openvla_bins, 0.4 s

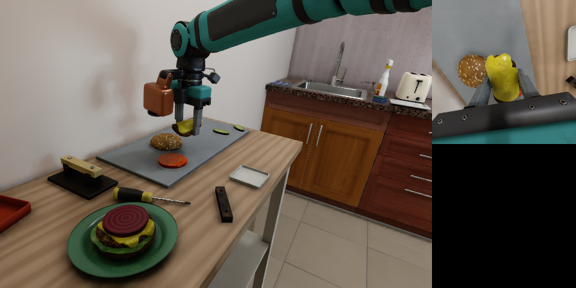R -78 -45 721, -9 92 39, 82 29 -50, 49. Camera 331, 9 -92 -39

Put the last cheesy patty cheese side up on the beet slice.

114 154 57 128 128 128 112
